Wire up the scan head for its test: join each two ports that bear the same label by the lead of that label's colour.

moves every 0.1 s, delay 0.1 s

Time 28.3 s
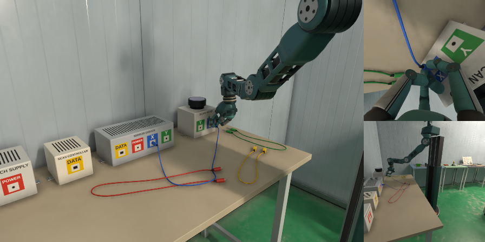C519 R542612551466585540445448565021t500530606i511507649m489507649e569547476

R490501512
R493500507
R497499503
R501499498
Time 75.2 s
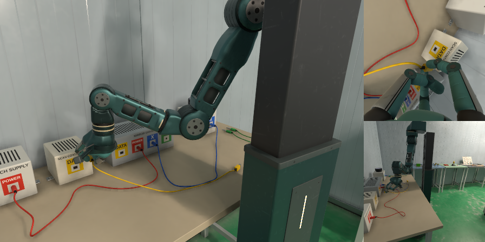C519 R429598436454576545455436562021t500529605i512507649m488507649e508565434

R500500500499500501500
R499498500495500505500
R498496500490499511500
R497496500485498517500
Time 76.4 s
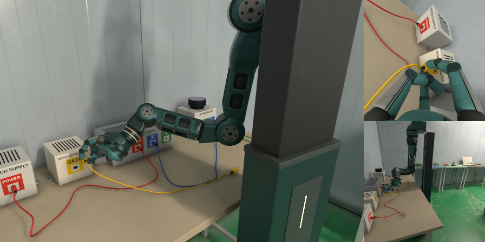C519 R424598433408538498486472595021t500529606i512507649m488507649e540574443

R498509500481499522500
R498508500483499520500
R497507500486499517500
R496508500491499511500
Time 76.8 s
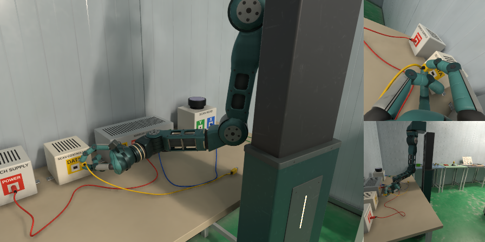C519 R423601433401509491490494599021t500529605i512507649m488507649e540574444

R496509499496500505500
R498506498498500502500
hold
hold
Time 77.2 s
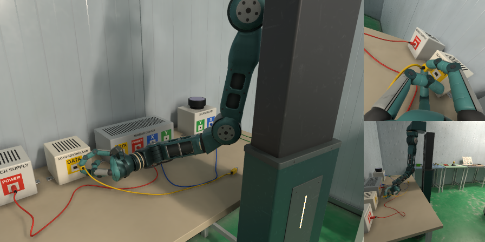C519 R422604433401504490490498600021t500529605i512507649m488507649e536573444

R500499500
hold
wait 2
R499506502501501500500
R497513505501503500500
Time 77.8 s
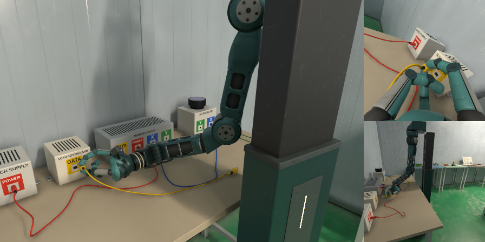C519 R422604433401504490490498600021t500529605i512507649m488507649e536573444

R494516508500503500500
R492516510500503500500
R491512511500503500500
R492507510
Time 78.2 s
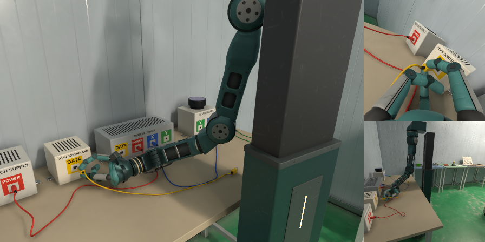C519 R419610436400504494494497600021t500529605i512507649m488507649e531573445

R493503508
R494501507
R495500506
R495500506
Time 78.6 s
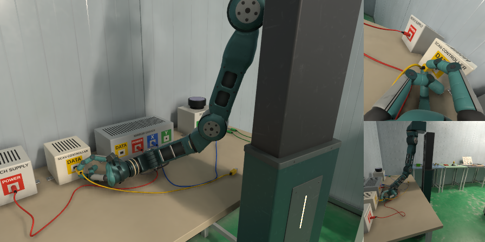C519 R416612440400503496496497600021t500529606i512507649m488507649e525571447

R495500506
R496500505
hold
hold
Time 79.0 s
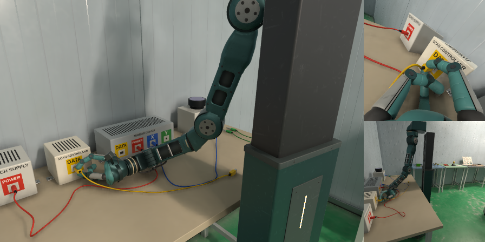C519 R415612442400504495495497600021t500529605i512507649m488507649e523571448

hold
hold
R494499506
R491499510
R489499512
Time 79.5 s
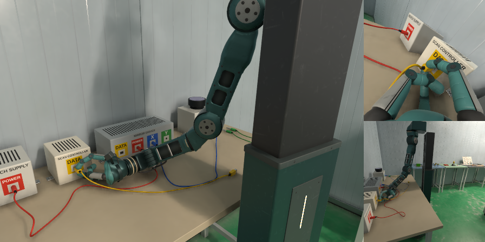C519 R414612442400504495495497600021t500529606i512507649m488507649e522570449

R488499513t500500499
R488499513
R490499510500502500500t500500501
R496499505
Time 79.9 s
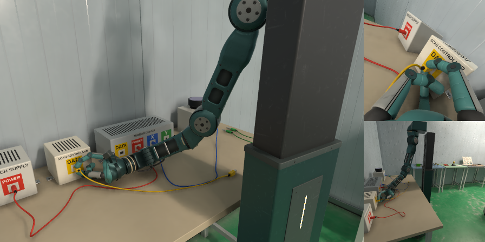C519 R413612444400504494494497600021t500529605i512507648m489507649e518569450

R500499500
R500499500
R500499500500500500500
R500499501
